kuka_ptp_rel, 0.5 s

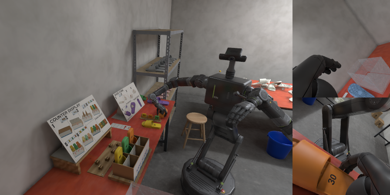R joints -26 72 9 85 103 -95 -130, 196 -514 22, -3 -2 -100, -48 88 0, 56, tips 15 12 124, 24 84 125, 7 83 125, -10 40 62, -21 39 56. L joints 61 54 -29 122 41 -76 40, 530 254 427, 57 -6 -82, -81 9 -57, 96, tips 15 12 123, 21 -106 124, 4 -106 125, -13 -107 122, -28 -104 102. Torso joints 321. Base. Camera 1338 489 867, -62 -67 -40, -74 67 2

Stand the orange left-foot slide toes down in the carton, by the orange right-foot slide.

R: PTP_REL {A1 0.00, A2 -0.72, A3 8.63, A4 2.38, A5 6.40, A6 -1.79, A7 4.35}
R: GRIP(33.9)
R: SET_ring({ring_x 0.1, ring_y 0.4, ring_z -2.9})
R: SET_little({little_x -0.7, little_y 1.3, little_z -3.5})
